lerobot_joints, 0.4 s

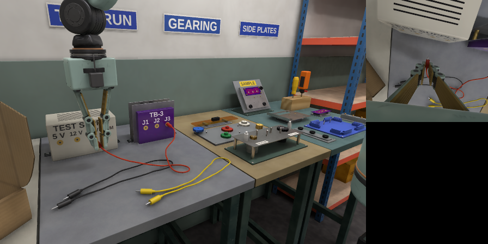R joints 37 57 85 0 38 49, 740 -533 85, -1 1 -100, -100 -7 1, 11. Torso joints 225. Base. Camera 841 133 355, -48 -82 -31, -86 50 1
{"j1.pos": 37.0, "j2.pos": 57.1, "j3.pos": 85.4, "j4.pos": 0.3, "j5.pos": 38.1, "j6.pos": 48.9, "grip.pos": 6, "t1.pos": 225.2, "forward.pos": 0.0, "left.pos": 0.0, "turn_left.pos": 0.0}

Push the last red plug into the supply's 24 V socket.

{"j1.pos": 37.1, "j2.pos": 57.5, "j3.pos": 85.3, "j4.pos": -0.1, "j5.pos": 37.2, "j6.pos": 52.6, "grip.pos": 0, "t1.pos": 225.2, "forward.pos": 0.0, "left.pos": -0.1, "turn_left.pos": 0.0}
